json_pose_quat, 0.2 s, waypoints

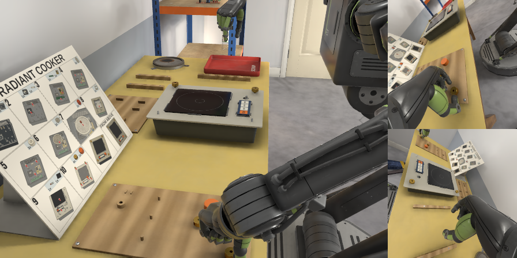R 379 -323 199, 0 0 -100, 54 84 0, 32, tips 15 14 125, 15 79 126, 6 44 75, -10 40 67, -22 39 60. L 292 511 16, -1 0 -100, -40 92 0, 18, tips 17 -24 107, 17 -70 108, 6 -44 74, -10 -40 66, -21 -39 60. Base. Camera 274 964 506, 17 -87 -47, -98 -19 0
{"right": {"position": [0.379, -0.323, 0.199], "rotation": [0.003, 0.279, 0.960, -0.001], "gripper": 0.032, "thumb": [0.015, 0.014, 0.125], "index": [0.015, 0.079, 0.126], "middle": [0.006, 0.044, 0.075], "ring": [-0.010, 0.040, 0.067], "little": [-0.022, 0.039, 0.060]}, "left": {"position": [0.292, 0.511, 0.016], "rotation": [0.004, 0.205, -0.979, -0.002], "gripper": 0.018, "thumb": [0.017, -0.024, 0.107], "index": [0.017, -0.070, 0.108], "middle": [0.006, -0.044, 0.074], "ring": [-0.010, -0.040, 0.066], "little": [-0.021, -0.039, 0.060]}, "base": [0.000, 0.000, 0.000]}

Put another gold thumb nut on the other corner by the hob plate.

{"right": {"gripper": 0.031, "thumb": [0.016, 0.015, 0.125], "little": [-0.021, 0.039, 0.060]}, "left": {"position": [0.297, 0.511, 0.005], "rotation": [0.000, 0.210, -0.978, 0.003], "gripper": 0.021, "thumb": [0.016, -0.022, 0.107], "index": [0.017, -0.072, 0.108], "little": [-0.021, -0.039, 0.059]}}
